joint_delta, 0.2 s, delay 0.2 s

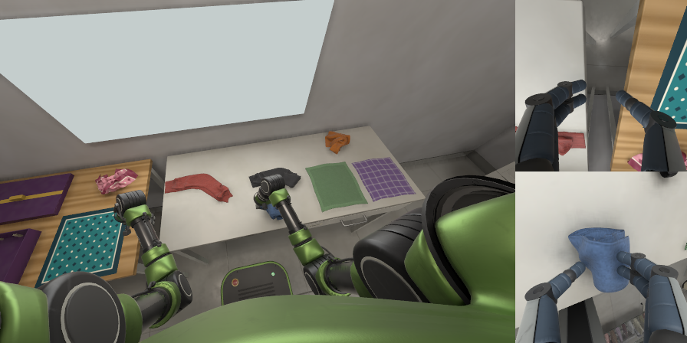R joints -14 -5 103 20 -91 110, 420 -141 850, -2 -33 -94, -6 -94 33, 45, tips 0 -32 145, 12 30 146, -12 31 146. L joints 25 1 100 -36 -82 -118, 439 455 882, 0 0 -100, 3 100 0, 42, tips 0 30 145, 12 -29 147, -12 -29 147. Torso joints 708. Base. Head -11 57. Camera 101 -12 1701, 53 -10 -84, -19 -98 0

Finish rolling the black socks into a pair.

R551489543580476469501t500500500i500500500m500500500 L500500500500500500501t500500500i500500500m500500500 B500500500
